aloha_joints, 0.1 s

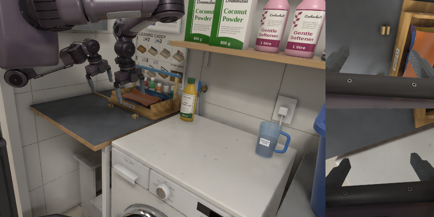R joints 102 44 -114 124 -72 -13 87, 413 -160 1012, 20 -2 -98, 97 -14 20, 108. L joints 4 14 -30 121 21 -104 105, 451 118 995, 30 1 -95, 95 4 30, 108. Torso joints 836. Base. Camera -232 -881 1321, 72 60 -35, 66 -74 8
[0.078, 0.246, -0.527, 2.111, 0.367, -1.809, 1.824, 0.98, 1.787, 0.760, -1.984, 2.169, -1.250, -0.223, 1.512, 0.99, 0.836, 0.000, 0.000, 0.000]

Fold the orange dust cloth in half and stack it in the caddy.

[0.049, 0.266, -0.538, 2.149, 0.372, -1.827, 1.838, 0.98, 1.806, 0.798, -2.001, 2.222, -1.264, -0.211, 1.546, 0.99, 0.836, 0.000, 0.000, 0.000]
